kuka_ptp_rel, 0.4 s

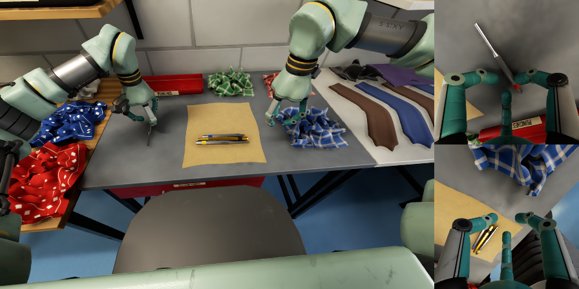R joints 108 46 -93 112 -114 116 27, 447 -219 880, 0 0 -100, -100 -1 0, 36, tips 0 -26 146, 22 13 147, -23 13 147. L joints 86 35 -75 88 -140 129 102, 549 201 812, 0 0 -100, -10 100 0, 29, tips 0 23 131, 20 -11 131, -20 -11 131. Torso joints 182. Base. Head -5 51. Camera 101 -6 1211, 62 -5 -78, -8 -100 0

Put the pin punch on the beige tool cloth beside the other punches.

R: GRIP(36.3)
L: PTP_REL {A1 -0.55, A2 -0.04, A3 0.07, A4 0.09, A5 -0.17, A6 -0.42, A7 0.29}
L: GRIP(33.6)
L: SET_thumb({thumb_x 0.0, thumb_y 1.0, thumb_z 2.1})
L: SET_index({index_x 3.6, index_y -2.0, index_z 2.3})
L: SET_middle({middle_x -4.5, middle_y -1.9, middle_z 2.4})
